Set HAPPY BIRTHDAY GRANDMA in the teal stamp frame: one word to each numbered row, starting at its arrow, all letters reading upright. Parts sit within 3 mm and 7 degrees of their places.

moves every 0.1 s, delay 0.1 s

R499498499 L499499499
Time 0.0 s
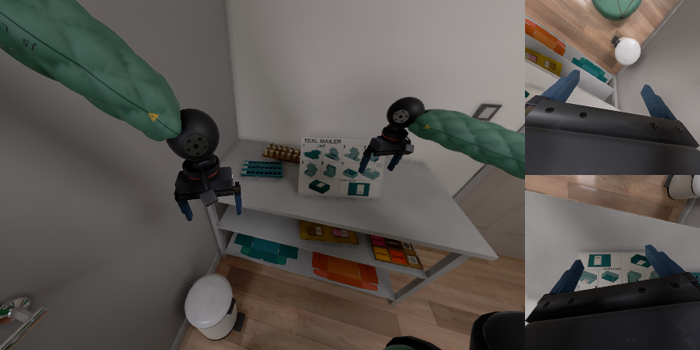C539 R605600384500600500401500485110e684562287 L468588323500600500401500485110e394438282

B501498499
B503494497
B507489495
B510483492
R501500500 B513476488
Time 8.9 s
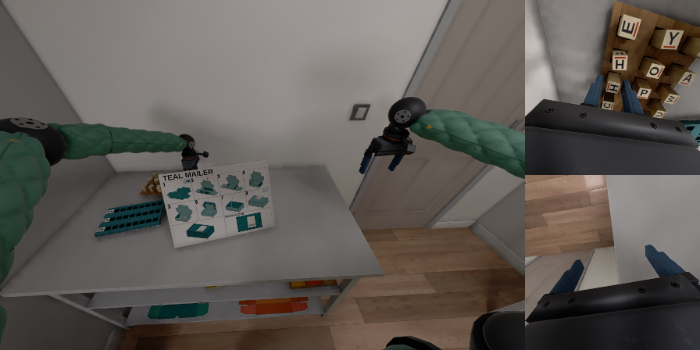C539 R605600383500600500401500485110e685561285 L402660445500600500495500400033e364546337

L498497498
L499498498
hold
hold
L499498499500500500479
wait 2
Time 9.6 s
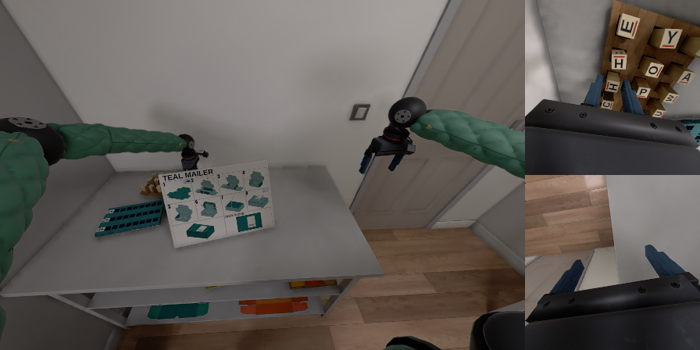C539 R605600383500600500401500485110e685561285 L401659445500600500495500400033e364546337

hold
hold
hold
L499495498
L499487498500500500490e507498504
L499478499500497500500e504497502
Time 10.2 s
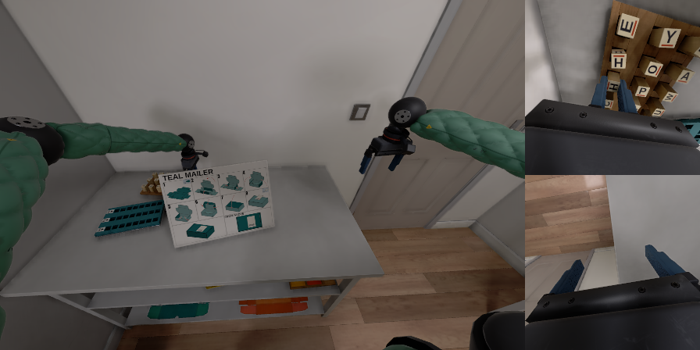C539 R605600383500600500401500485110e685561285 L401658445500600500495500400019e364544337

L500471499500492500500e499501499
L496472497500487500500e496502497
L491478493500483499500e495498496
L488484490500482499500
L486487489500480500500
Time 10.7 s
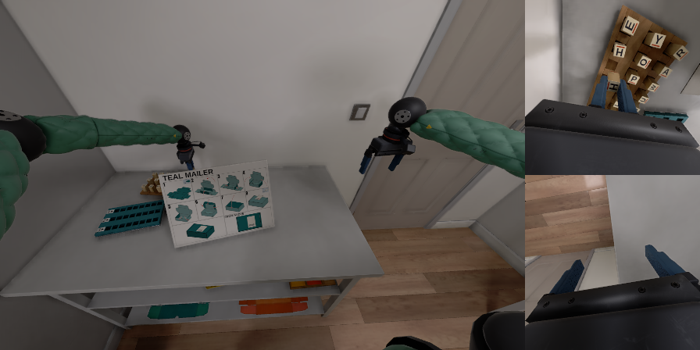C539 R605600383500600500401500485110e685561285 L399646443500600500519500402019e358539333

L485490488500480500500
L484492487500481500500
L482493486500480500500
L483494487500481500500e491507494
L482496486500481500500e488512492
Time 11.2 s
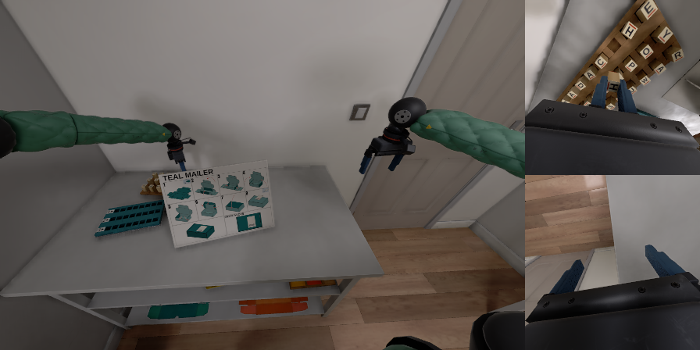C539 R605600383500600500401500485110e685561285 L390642437500600500553500415019e350536326

L483498486500481500500
L482497487500480500500
L484497487500480500500
L482498486500480500500
L483499486500481500500
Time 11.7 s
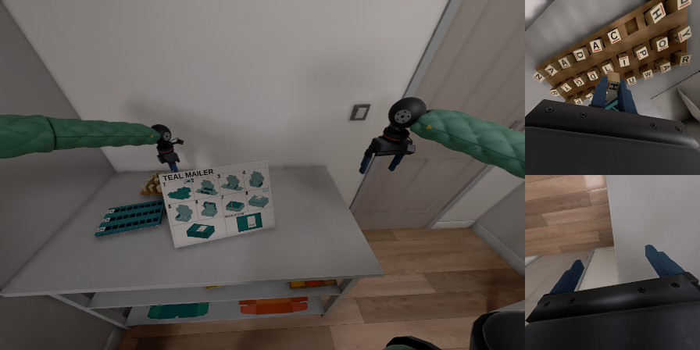C539 R606600383500600500401500485110e685561285 L382642430500600500580500440019e343535319

L483499486500481500500e490512492
L482498487500480500500e489514491
L482499486500480500500
L483499487500481500500
L483500486500481500500
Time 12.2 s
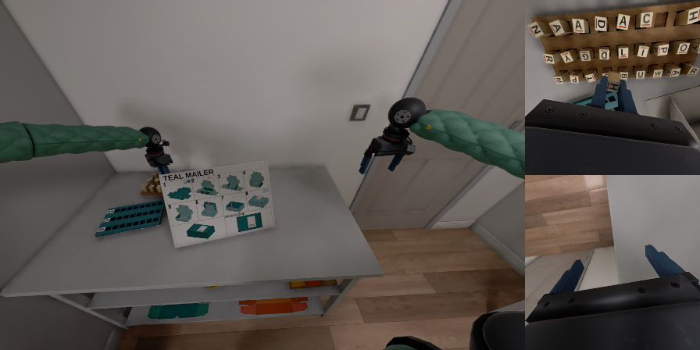C539 R606600383500600500401500485110e685561286 L373642423500600500596500472019e336537312

L483498487500481500500
L483498486500481500500
L483498486500480500500
L483499487500481500500e492511491
L482499487500481500500e491513490
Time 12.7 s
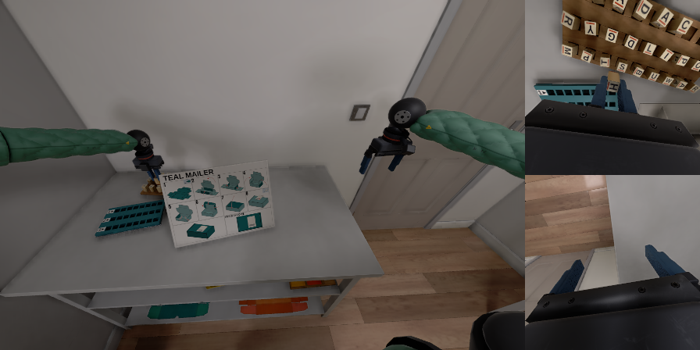C539 R606600383500600500401500485110e685561286 L364641417500600500600500508019e330537304

L482500486500480500500
L483498487500480500500
L483499486500481500500
L483498486500481500500
L483498487500481500500
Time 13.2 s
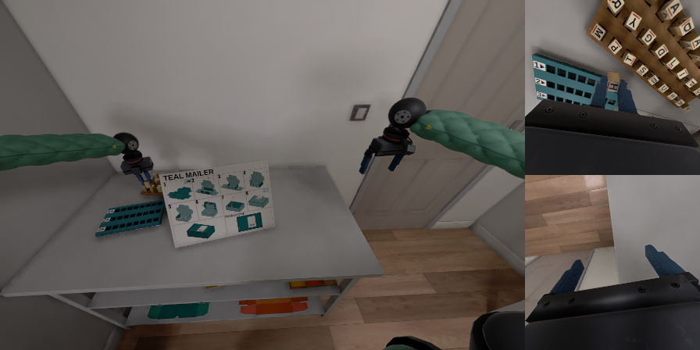C539 R606600383500600500401500485110e685561286 L356642410500600500590500543019e324538297

L482499487500480500500
L483500486500480500500
L483499486500481500500
L483499486500481500500
L483499487500480500500e494511491
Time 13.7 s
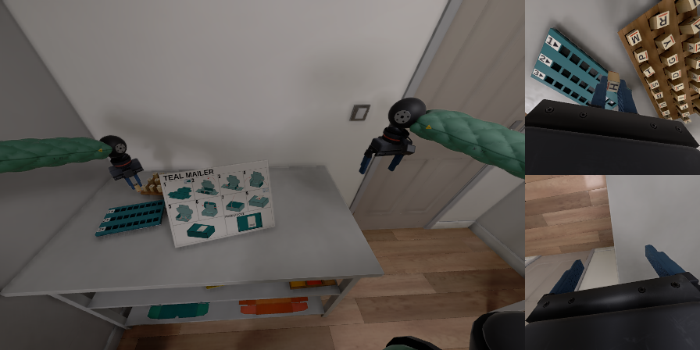C539 R606600383500600500401500485110e686561286 L347642404500600500569500573019e320539289

L483499487500481500500e494512491
L483499486500481500500
L483499486501480500500
L483500486500480500500
L483501486500481500500
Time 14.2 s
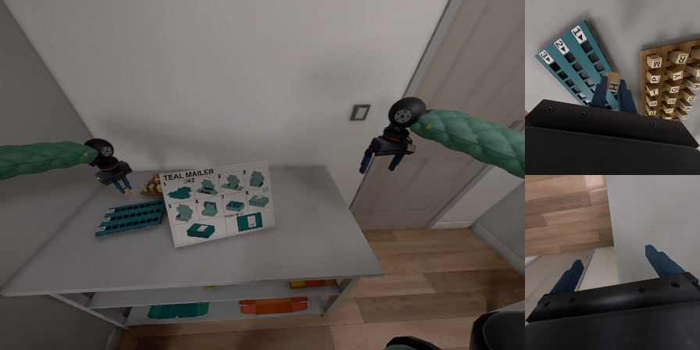C539 R606599383500600500401500485110e686561286 L338642397500600500538500592019e315541280

L484502487500481500500
R500499499 L483503487500480500500
L484503487500481500500
L484505487500481500500e499500498
L484507487500480500500e499501498
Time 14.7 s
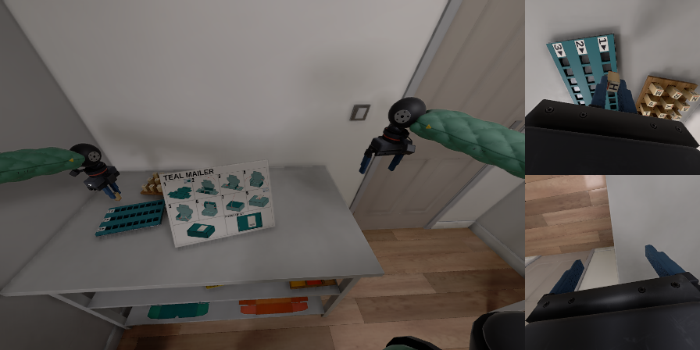C539 R606600384500600500401500485110e686561286 L329644391500600500503500600019e312542274

L487510490500481501500
L490516492500482501500
L494518495500487500500e501516505
L498516497500494500500e501519505
L500511498
